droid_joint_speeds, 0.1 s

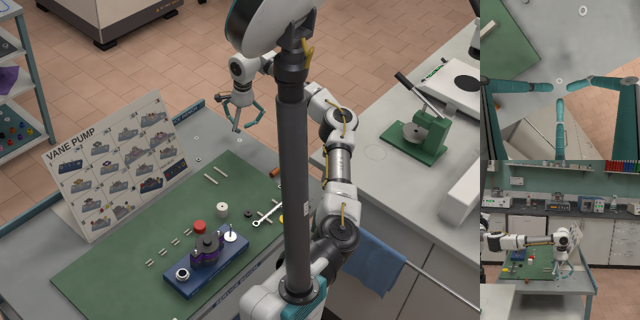R joints 111 59 -93 58 -89 98 -120, 656 -493 37, 0 0 -100, 48 -88 0, 28, tips 0 -20 167, 17 10 167, -17 10 168. Torso joints 209. Camera -281 596 1375, 45 -53 -72, -73 -68 5

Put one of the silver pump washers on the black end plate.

[-0.14, 0.04, 0.00, 0.07, 0.00, -0.14, 0.03, 0.84, 0.000, 0.000, 0.000, 0.000, 0.000, 0.000, 0.000, 0.000, 0.000, 0.000]
